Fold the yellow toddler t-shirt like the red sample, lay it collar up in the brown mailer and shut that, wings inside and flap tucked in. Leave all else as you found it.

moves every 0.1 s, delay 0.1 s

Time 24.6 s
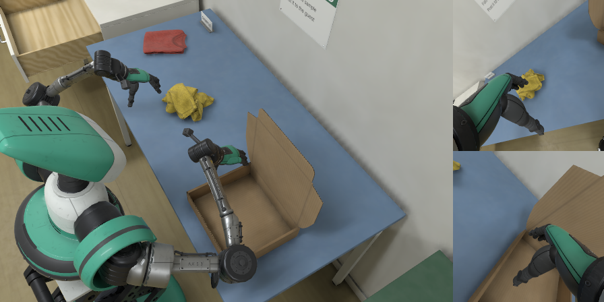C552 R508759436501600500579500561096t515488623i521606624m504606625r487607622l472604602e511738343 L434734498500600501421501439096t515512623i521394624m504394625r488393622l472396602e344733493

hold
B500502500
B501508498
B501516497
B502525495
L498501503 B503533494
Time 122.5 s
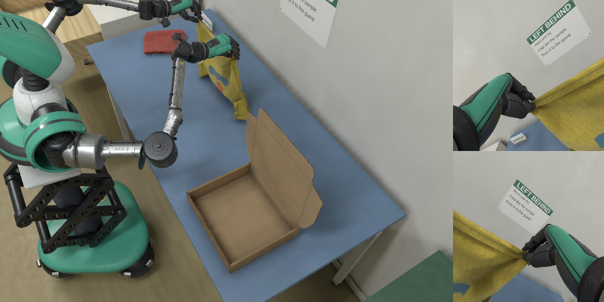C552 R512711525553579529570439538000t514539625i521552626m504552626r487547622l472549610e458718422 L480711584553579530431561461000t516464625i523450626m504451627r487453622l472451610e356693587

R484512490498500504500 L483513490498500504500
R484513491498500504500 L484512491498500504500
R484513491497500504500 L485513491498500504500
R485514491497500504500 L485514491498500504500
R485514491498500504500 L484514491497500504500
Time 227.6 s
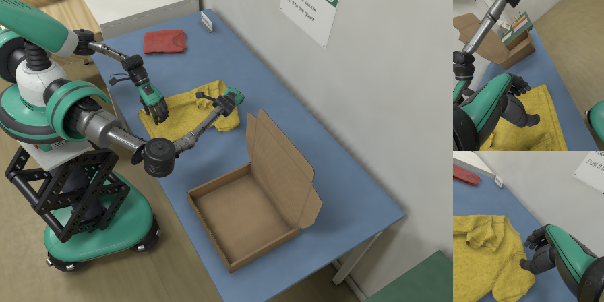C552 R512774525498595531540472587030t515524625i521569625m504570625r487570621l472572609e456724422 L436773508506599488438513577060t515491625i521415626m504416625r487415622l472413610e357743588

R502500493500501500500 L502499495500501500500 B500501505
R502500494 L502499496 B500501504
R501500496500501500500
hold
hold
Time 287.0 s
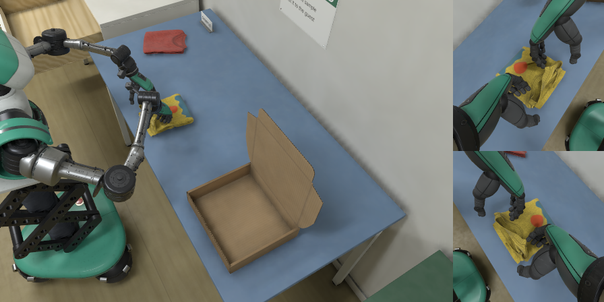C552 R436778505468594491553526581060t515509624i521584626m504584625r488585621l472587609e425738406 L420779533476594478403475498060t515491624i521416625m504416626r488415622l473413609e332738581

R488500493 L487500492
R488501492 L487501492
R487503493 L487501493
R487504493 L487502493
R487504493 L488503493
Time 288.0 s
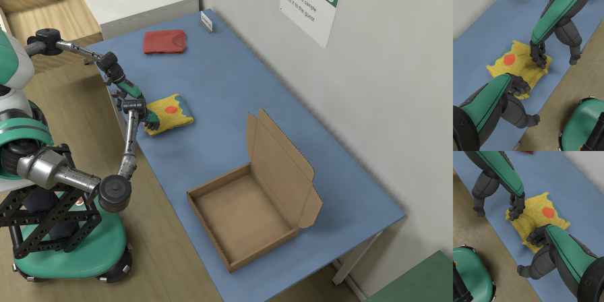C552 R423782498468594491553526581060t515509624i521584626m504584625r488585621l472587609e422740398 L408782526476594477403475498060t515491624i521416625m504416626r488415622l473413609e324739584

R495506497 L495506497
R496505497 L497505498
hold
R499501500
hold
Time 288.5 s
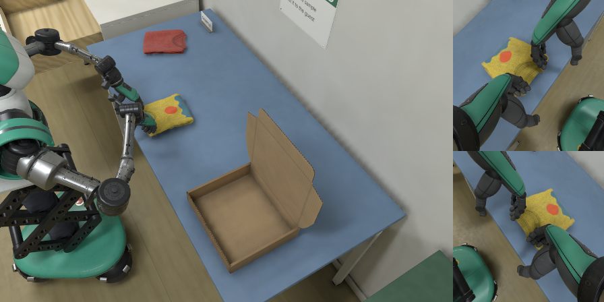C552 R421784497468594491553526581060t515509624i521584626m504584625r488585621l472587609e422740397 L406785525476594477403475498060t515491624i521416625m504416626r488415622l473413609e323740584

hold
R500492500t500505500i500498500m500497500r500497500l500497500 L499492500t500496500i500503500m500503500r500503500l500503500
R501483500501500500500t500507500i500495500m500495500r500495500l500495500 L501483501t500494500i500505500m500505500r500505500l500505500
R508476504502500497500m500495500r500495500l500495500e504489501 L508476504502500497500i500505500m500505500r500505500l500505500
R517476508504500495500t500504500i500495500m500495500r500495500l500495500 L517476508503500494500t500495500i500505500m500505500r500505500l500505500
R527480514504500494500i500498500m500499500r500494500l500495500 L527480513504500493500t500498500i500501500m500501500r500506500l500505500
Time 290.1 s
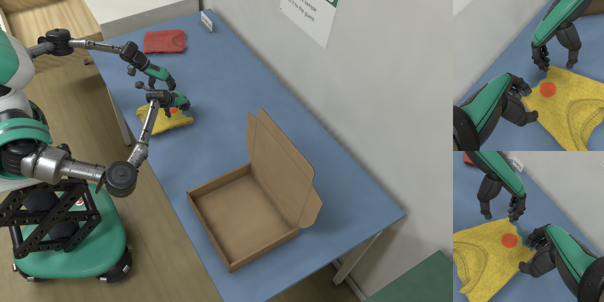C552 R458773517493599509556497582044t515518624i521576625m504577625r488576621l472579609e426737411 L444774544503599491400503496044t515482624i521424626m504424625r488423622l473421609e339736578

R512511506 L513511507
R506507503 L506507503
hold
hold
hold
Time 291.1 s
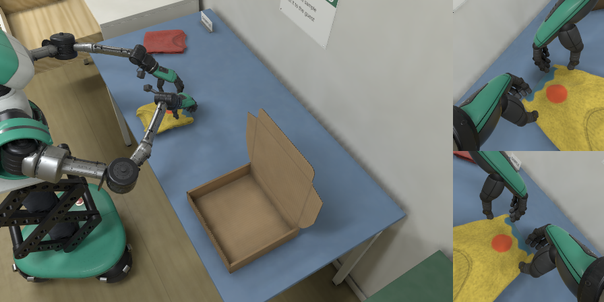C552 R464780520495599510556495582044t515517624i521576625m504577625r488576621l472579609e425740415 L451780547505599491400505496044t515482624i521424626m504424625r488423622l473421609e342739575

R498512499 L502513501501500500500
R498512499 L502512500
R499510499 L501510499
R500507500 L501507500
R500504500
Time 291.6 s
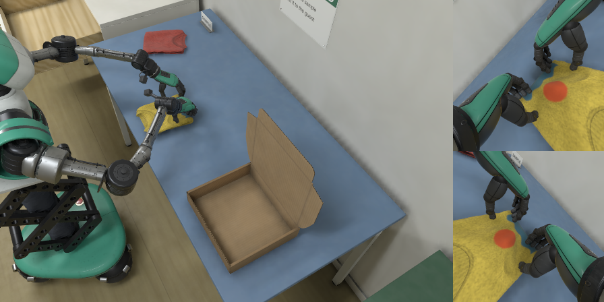C552 R463785519495599510556495582044t515517624i521576625m504577625r488576621l472579609e425742415 L451786548505600491400505497044t515482624i521424626m504424625r488423622l473421609e343741574

hold
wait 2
L500500500
R499502500 L500501500
R499504500 L500503500
R499505500 L500504499
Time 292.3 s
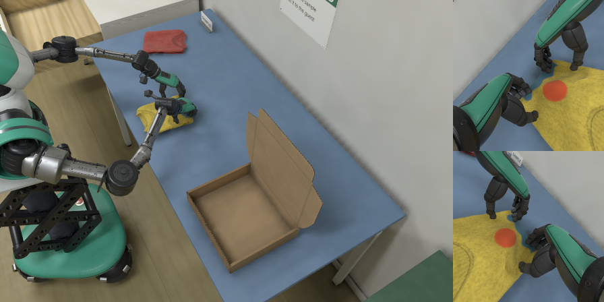C552 R463786519495599509556495582044t515518624i521576625m504577625r488576621l472579609e424743415 L452787548505600491400505496044t515482624i521424626m504424625r488423622l473421609e343742573

R500504500 L500505499
R500504501 L500504500
R500504501m500500501 L500504500
R499504500 L500504500
R500503500 L500505500
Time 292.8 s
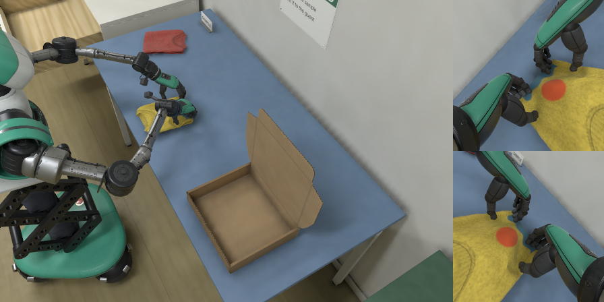C552 R463788520495599510556495582044t515517624i521576625m504577625r488576621l472579609e424743415 L452788548505599491400505497044t515482624i521424626m504424625r488423622l473421609e343742573

hold
R500502500
Rt501499501 L500502500
Li500499500m500500501
Rt501501500i500499500m500498500r500499500l500499500 Lt500499500i500501500r500501500l500501500
Rt500505500i500495500m500494500r500495500l500495500 Lt500495500i500505500m500504500r500505500l500505500
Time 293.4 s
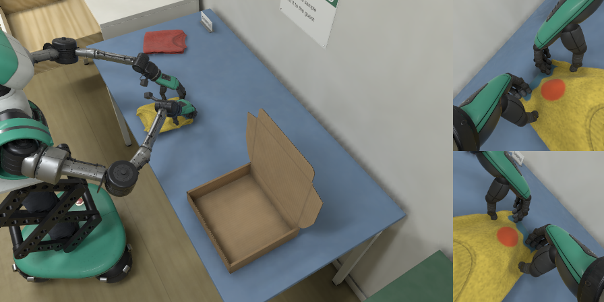C552 R463789520495599510556495582043t515518625i521576625m504576626r488576621l472578609e424744415 L452789548505599492400505497044t515482624i521424626m504424625r488423622l473421609e343743573

R500503500t500506500 L500503500m500505500
Ri500495500m500494500r500495500l500495500 L500504500i500506500m500505500r500505500l500505500
R501504500t500505500i500495500m500494500r500495500l500495500 Lt500496500i500506500m500505500r500505500l500505500
Rt500506500m500494500l500495500 L500504500t500496500i500506500m500505500r500505500l500505500
Ri500495500m500494500r500495500l500495500 L500505500t500495500i500506500m500505500r500505500l500505500
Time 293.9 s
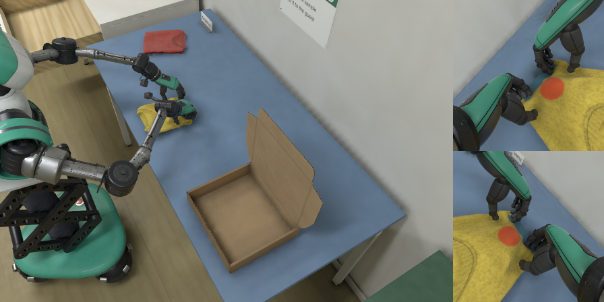C552 R463789520495599510556495583032t515522625i521569625m504569626r488570621l472571609e424744415 L452789547505599492400505497033t515479624i521432626m504430625r488430622l473428609e343743573

R500505499t500506499i500495500m500494499r500495500l500495500 Lt500495500i500506500m500505500r500505500l500505500
Rt500507499i500495500m500494499r500495500l500495500 Lt500494500i500506500m500505500r500505500l500505500
Ri500495500m500494500r500495500l500495500 L500505501t500494500i500507500m500505500r500505500l500505500
Ri500494500r500495500l500495500 Lt500493500i500507500m500505500r500505500l500505500
R501505500t499505500i500494500m500495500r500495500l500495500 Lt500493500i500508499m500505500r500505500l500505500
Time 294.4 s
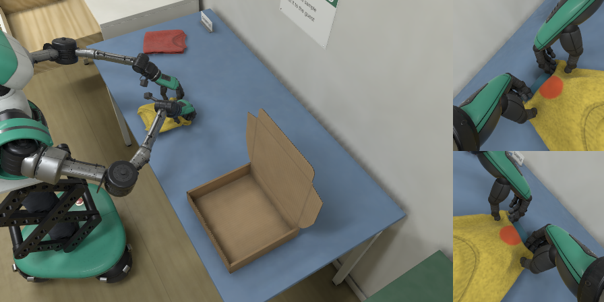C552 R462789520495599510556495583020t516528624i521564626m504562626r488563622l472564609e424744415 L452789547505599491400505497023t515475625i521439626m504436626r488437622l473436609e343743573

Ri500493500m500494500r500495500l500495500 Lt500492499i500509499m500505500r500505500l500505500
Rt500505500i500493500m500494500r500495500l501495500 Lt500491499i500509499m500506500r500506500l500505500
Rt500507499i500492499m500494499r500494500l501495500 Lt500496499i500508499m500506500r500506500l500505500
Rt500503499i500491499m500498499r500494500l500495500 Lt500498499i499509497m500506499r500506499l500505500
Ri499491498r500494499l500495500 Li499507498m500506499r500507499l500505500
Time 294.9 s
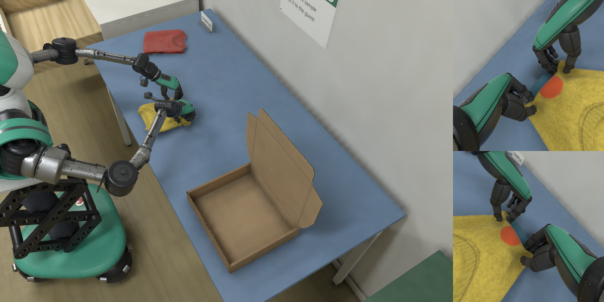C552 R462789520495599510556494583011t515530625i522557627m504557626r487556622l473556609e424744416 L452789547506599491400505497011t515471625i522447626m504443626r487444622l473444609e343743573

R501506498i499491498r500493499l500495500 Lm500506499r500506499l500505500
Rt500507499i499495498m500498500r500493499 L499506501i500501500m500505500r500506500l500505500
Rt500511497i499493497m500497499 Lm500505500r500505500
Rt500514497i499492497m500497499 Lm500506500
Rt500514496m500497499l500499500 Lt500493499i499504499m500502499
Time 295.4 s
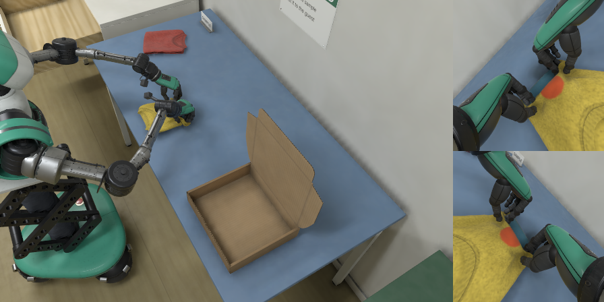C552 R462789520495599510556494583007t516531625i521551626m504555625r487550623l472550609e424744416 L452789547506599491400506497008t515472625i521450626m504449627r487452622l472451609e343743573

Lt500488498i499507498m500502498
Rr501497499 Lt500485497i499508497m500503497
R501506498i499494498
Li499507497
Lt501487496
hold
Lm500504499
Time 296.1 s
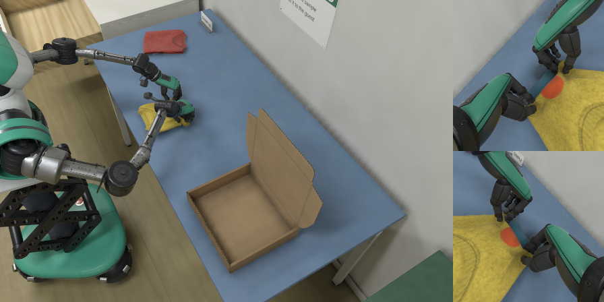C552 R462789520495599510556494583006t515532624i520551626m504554625r487550622l472549609e424744415 L452789547506599491400506497004t515470625i520453624m504450626r487452622l473451609e343743573

hold
R501507498
hold
R501506498
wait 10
R501507499
hold
R501506498
hold
hold
hold
hold
hold
hold
R501503498499500500500 L499503501
R501499498t501517495i500490496m501496499 L498499501t501481495i500508497m501504498
R501494498t501519494i500489496 L498494501t501479494i499509496m501505497
R501488498500501499500t501519494 L498488501500499499500
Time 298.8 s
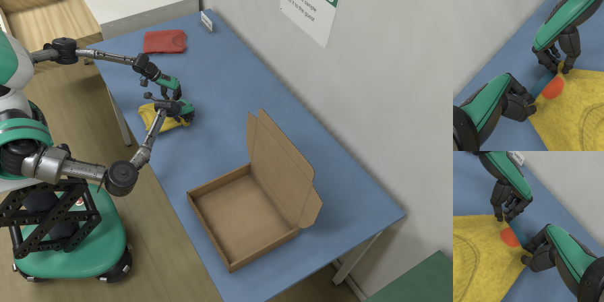C552 R462789520495599510556495583005t516533624i521551626m504554625r487549622l472549609e424744415 L452789547505599491400505497003t515470625i521453624m504450626r487453622l473451609e343743573

R500483498500500497500t501520494i498489496m500496498 L497483500501500498500t501480493i498511495m500506497
R498480498501500496500m500495498 L496480500502500497500t502481494
R497480498502500496500i498488495 L496480499502500497500
R497480497502500497500t501519493i499487495 L496481499502500496500
R497481497502500496500 L497481498502500496500
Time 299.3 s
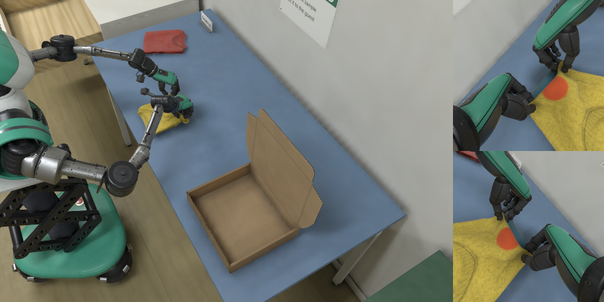C552 R462781520500599511556491582003t516534625i521552626m504553625r488548622l472549609e425742413 L450781547509599493400509496002t515467624i520450625m503451625r487453622l473451609e341741575

R496481498503500496500 L496481498503500495500
R496481497503500495500t501519494 L495480498503500495500
R496481497503500495500 L495481498503500495500
R495482497503500495500 L495483498503500495500
R495485497502500496500 L495486498503500496500
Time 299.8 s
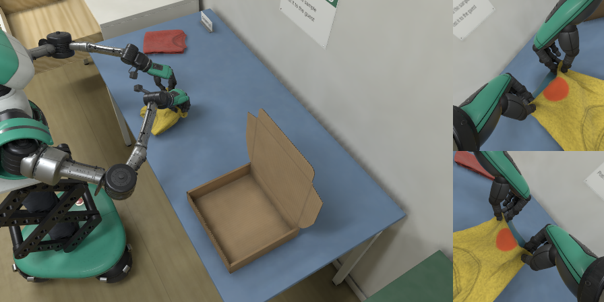C552 R460770518508598516555482582003t516535625i522553626m504553625r488548622l472549609e425739408 L449770546518598498402518497002t515467625i520450625m503451625r487453622l473451609e337738578

R496489497501500497500t501519493i498485494m500494497 L496490498502500497500
R498493498501500498500 L497493499501500498500
R499496499 L498496500
hold
hold
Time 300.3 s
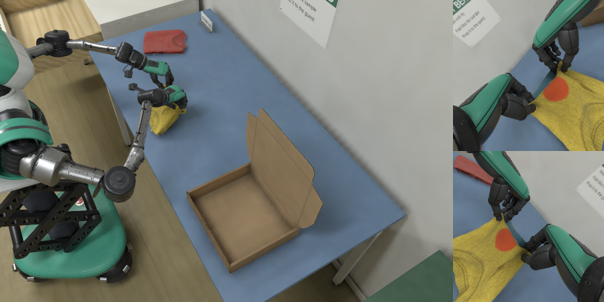C552 R459766518513598518554478581003t516536625i523553627m504553625r488548622l472549609e425739407 L447766545523597501403523497001t515467625i520450625m503451625r487453622l473451609e336738579

L500500500
hold
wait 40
R499495499501499498500 L498495499501500499500
R497490498501499497500 L497490497501500498500e497495503
R495485497502500496500 L495484496502500496500e496493505
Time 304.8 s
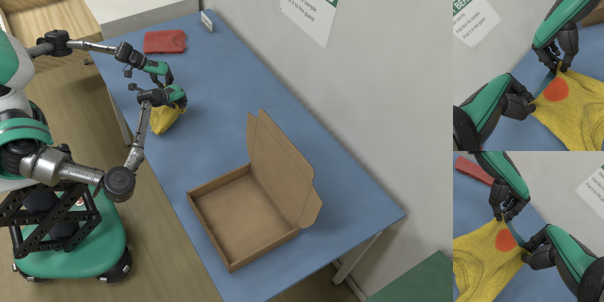C552 R458764518514597519553476581003t516536625i523553627m504553625r488548622l472549609e425738406 L447764545524597501403524498001t515467625i520450625m503451625r487453622l473451609e336737579

R494481497503500496500e501493493 L494481495503500495500
R493478497503500495500e501492493 L493478495503500495500
R494474497504500495500e501491493 L493475495503501495500
R494474497504499495500 L493475496503501495500
R494474497503499495500 L494474497503500495500
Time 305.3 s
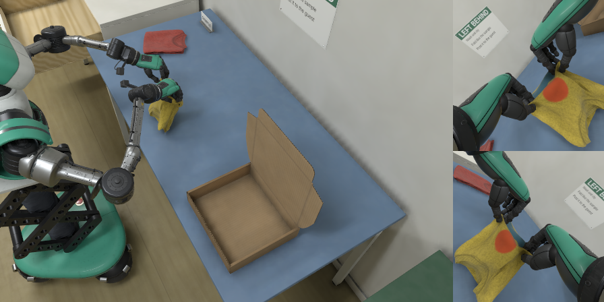C552 R456754516522595524551468580003t516536625i522553626m504553625r488548622l472549609e425736403 L444755543532595506405532500001t515467625i520450625m503451625r487453622l473451609e334735581

R495474497502500495500 L494474497503500495500
R495474497503500495500 L495475497503500495500
R495474497503500495500 L495474497503500495500
R495474497503500496500 L496474498502500496500
R496474498502500496500 L496474498502500496500
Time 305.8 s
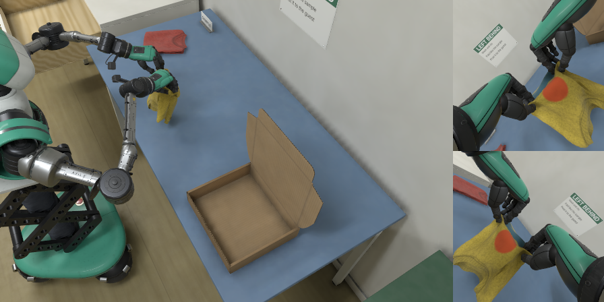C552 R453741515530591529547460578003t516536625i522553626m504553625r488548622l472549609e425733401 L442741541540591510408540501001t515467625i520450625m503451625r487453622l473451609e332732583

R497475498502500496500 L496475498502500496500
R497477499502500497500 L497477498502500497500
R497480498502500497500 L497480498502500498500e501490501
R498484498 L498484499501500498500
R499489499 L499488500501500498500
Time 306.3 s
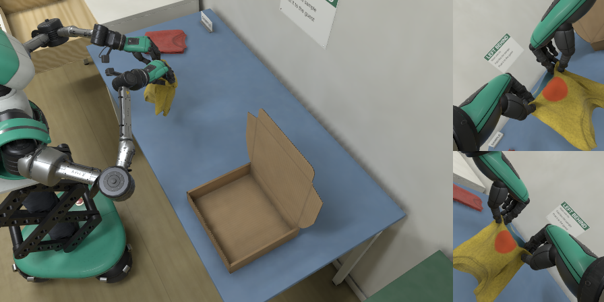C552 R452729514536588532545454577002t516536625i522553626m504553625r488548622l472549609e426729401 L441729540545588513411545503001t515466625i520450625m503451625r487453622l473451609e333727583

R499494500500500499500 L499494500
R500497500
hold
L500500500
hold
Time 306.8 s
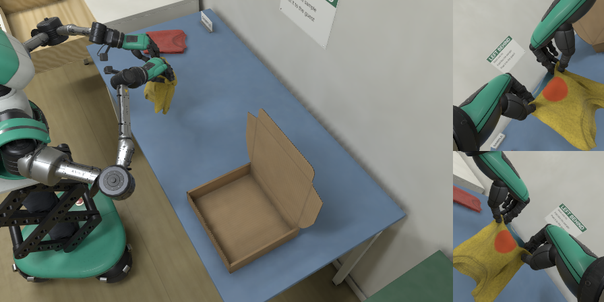C552 R452727514536588532544454577002t516536625i522553626m504553625r488548622l472549609e426728401 L441728540546588514411546503001t515466625i520450625m503451625r487453622l473451609e333727583

hold
hold
hold
hold
hold
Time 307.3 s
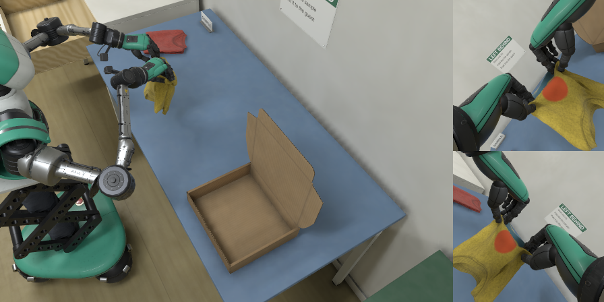C552 R452727514536588532544454577002t516536625i522553626m504553625r488548622l472549609e426728401 L441728540546588514411546503001t515466625i520450625m503451625r487453622l473451609e333727583

hold
hold
hold
hold
hold
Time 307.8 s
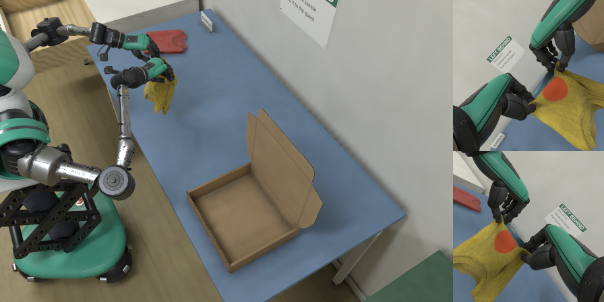C552 R452727514536588532544454577002t516536625i522553626m504553625r488548622l472549609e426728401 L441728540546588514411546503001t515466625i520450625m503451625r487453622l473451609e333727583

hold
hold
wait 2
B500497500
B500492500
B500484500
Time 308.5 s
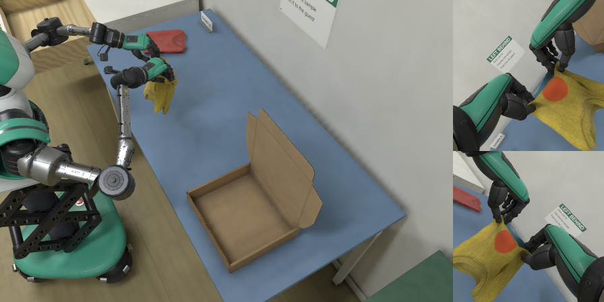C552 R452727514536588532544454577002t516536625i522553626m504553625r488548622l472549609e427728400 L441728540546588513411546503001t515466625i520450625m503451625r487453622l473451609e333727582

B500477500
B500471500
B500465500
B500458500
B501452501
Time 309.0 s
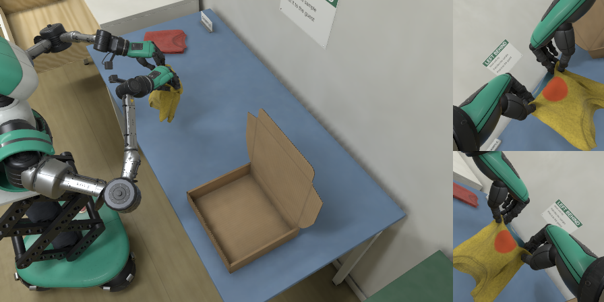C552 R460727500536588532544454577002t516536625i522553626m504553625r488548622l472549609e434728387 L448728526546588513411546503001t515466625i520450625m503451625r487453622l473451609e341727568

B501448500
B501443500
B500439500
B501435501
B501433500
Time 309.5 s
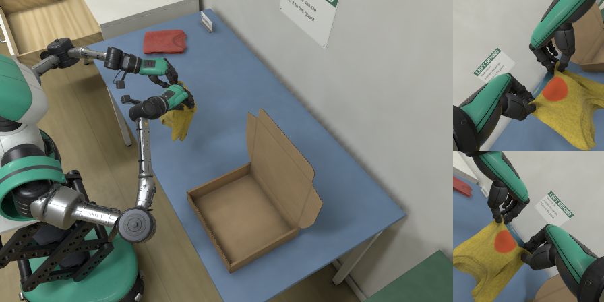C552 R473727477536588532544454577002t516536625i522553626m504553625r488548622l472549609e446728367 L461728503546588513411546503001t515466625i520450625m503451625r487453622l473451609e352727549

B501431500
B500430500
B501429501
B501429501
B501429500
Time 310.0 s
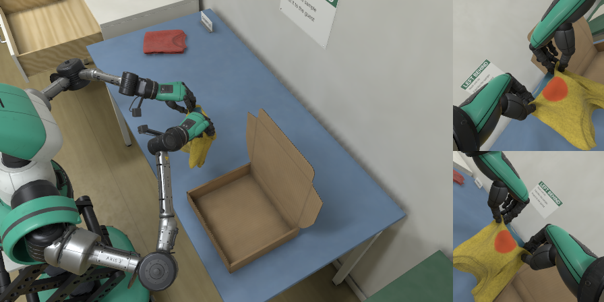C552 R492727443536588532544454577002t516536625i522553626m504553625r488548622l472549609e466728330 L480728469546588514411546502001t515466625i520450625m503451625r487453622l473451609e372727512

B500431500
B501434500
B501437500
B501440500
B500444501
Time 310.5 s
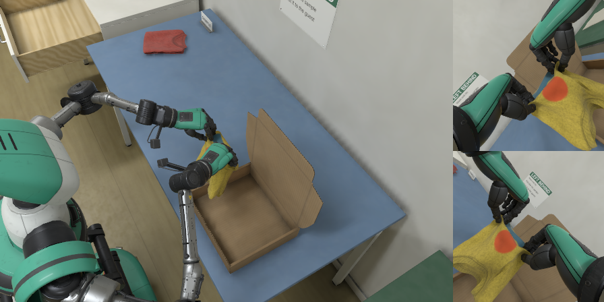C552 R508727414536588532544454577002t516536625i522553626m504553625r488548622l472549609e483728301 L497728440546588514411546502001t515466625i520450625m503451625r487453622l473451609e389727483

B501449501
B501454500
B500460500
B500466500
B500473500
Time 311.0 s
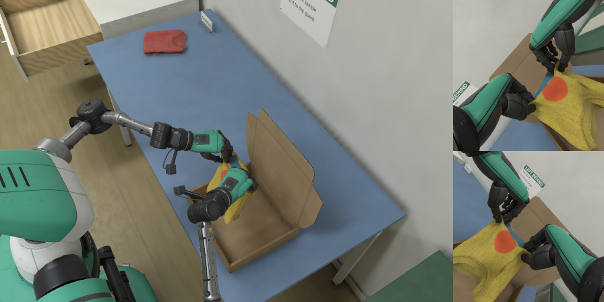C552 R519728396536588532544454577002t516536625i522553626m504553625r488548622l472549609e492728285 L507728422546588514411546502001t515466625i520450625m503451625r487453622l473451609e398727466

B500479500
B500486500
hold
hold
hold
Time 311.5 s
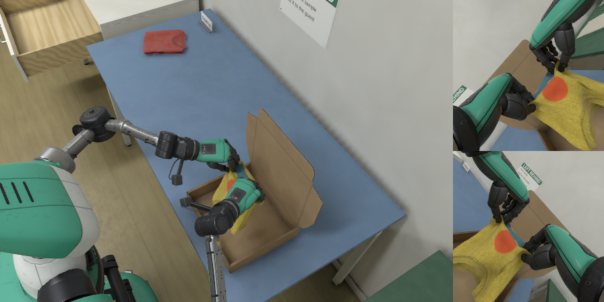C552 R522728389536588532544454577002t516536625i522553626m504553625r488548622l472549609e497728276 L511728415546588514411546502001t515466625i520450625m503451625r487453622l473451609e403727458

hold
hold
hold
hold
hold
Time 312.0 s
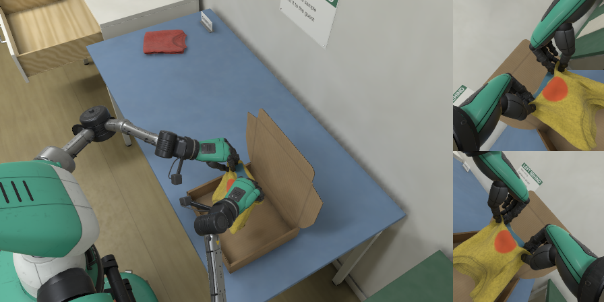C552 R522727389536588532544454577002t516536625i522553626m504553625r488548622l472549609e497728276 L511728415546588514411546502001t515466625i520450625m503451625r487453622l473451609e403727458

hold
hold
hold
hold
hold
hold
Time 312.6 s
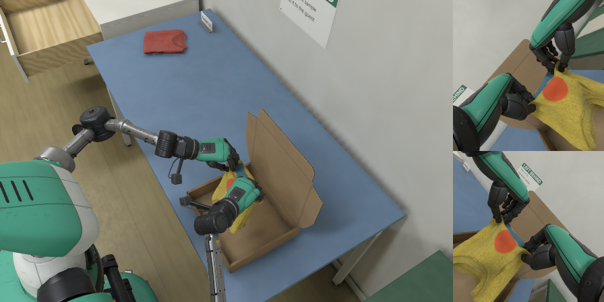C552 R522727390536588532544454577002t516536625i522553626m504553625r488548622l472549609e497728277 L511728416546588514411546502001t515466625i520450625m503451625r487453622l473451609e403727458

hold
R499503500 L498503500
R497507500 L497507499
R496512500 L495512499
R495514499 L494514499
R496517499 L494517500
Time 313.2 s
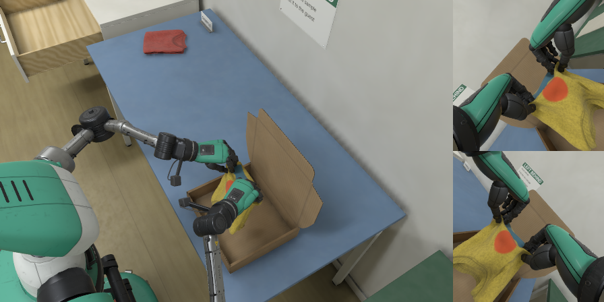C552 R521730390536588532544454577002t516536625i522553626m504553625r488548622l472549609e496730276 L510730415546588514411546502001t515466625i520450625m503451625r487453622l473451609e401728458

R496519499500501501500 L496519499
R497520499 L497521499
R498520499 L498520499499500501500
R499520499499500501500 L498520500
R499520500 L499520500499500501500
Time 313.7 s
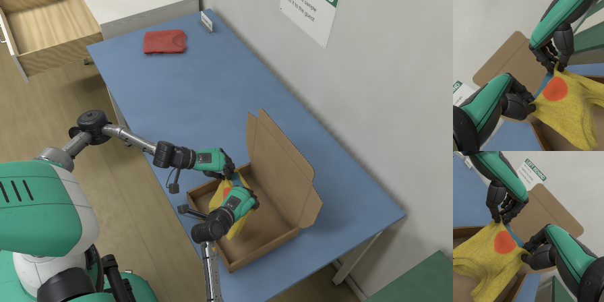C552 R520740389536588532545454577002t516536625i522553626m504553625r488548622l472549609e495734274 L508740415546588513411546502001t515466625i520450625m503451625r487453622l473451609e398732459

R501520500499500502500 L500520500499500502500
R503520501499500502500 L503519501499500502500
R506519503499500503500 L506518503499500503500
R507518505498500503500 L508518505498500503500e503501499
R510516506498500504500e502500506 L510517506498500504500
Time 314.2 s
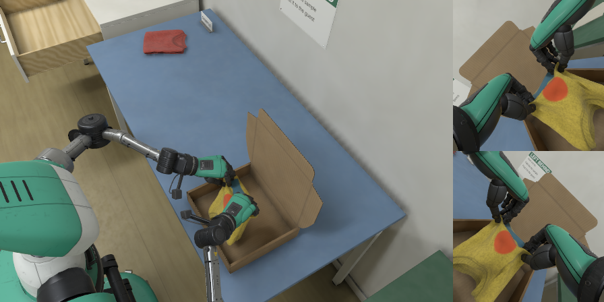C552 R521750390533590530547457577002t516536625i522553626m504553625r488548622l472549609e494738274 L509750416543590512410543501001t515466625i520450625m503451625r487453622l473451609e397736458

R511515507498500504500 L511515507498500504500
R512513506498500504500 L512514507498500504500
R511515506497500504500 L512514507497500504500
R511515507498500504500 L511515506497500504500
R511516507498500504500 L511516506498500504500
